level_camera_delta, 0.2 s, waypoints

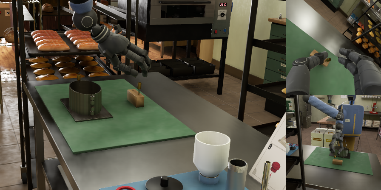R 0 359 1361, 66 69 31, 70 -41 -58, 31, tips 0 -27 177, 15 27 178, -15 26 178. Camera 495, 1 31 95, 100 -4 0

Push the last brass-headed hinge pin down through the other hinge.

R500531500500499500484t500508500i500491500m500490500
